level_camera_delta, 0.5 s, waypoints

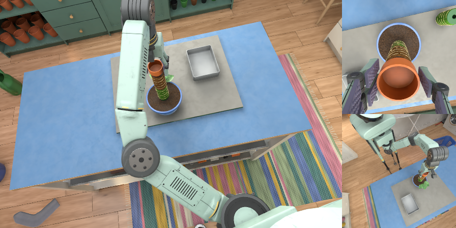R -116 605 429, 0 100 0, -100 0 3, 61. Base. Camera 899, -9 92 38, 99 10 0

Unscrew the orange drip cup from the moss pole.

R500500500500639500500 B500500500
